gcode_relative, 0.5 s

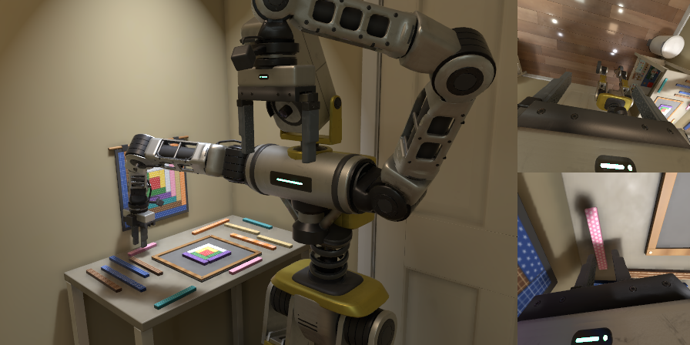R 72 -731 41, 1 -8 -100, -19 98 -8, 30. L 359 184 510, 0 0 -100, 0 -100 0, 110. Base. Camera 851 624 628, -70 -68 -22, -69 72 -3

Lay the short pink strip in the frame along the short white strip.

T1 G91 G1 X1.5 Y-5.9 Z-2.1 A-0.4 B-0.3 C-1.9 S29.6
